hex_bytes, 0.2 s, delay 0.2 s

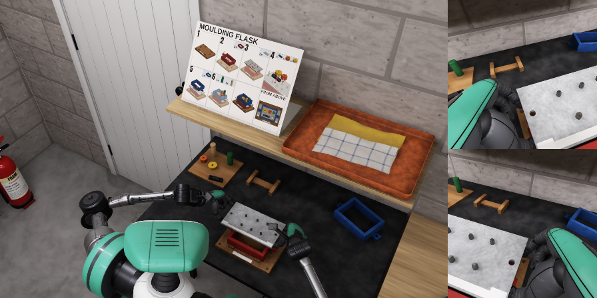R 141 1293 846, -42 86 27, 53 -1 85, 32, tips 15 14 124, 15 79 125, 6 44 74, -10 40 66, -21 39 60. L -42 1293 960, 43 86 -26, -52 1 -85, 32, tips 15 -14 124, 15 -79 125, 6 -44 74, -10 -40 66, -22 -39 60. Base. Camera 2186, -3 70 71, 100 4 0

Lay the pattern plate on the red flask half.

800800800800800800A9A800800800800800800800800800800800800800800800800800800800800800AC18008008008008008008008008008008008008008008007F18027FF
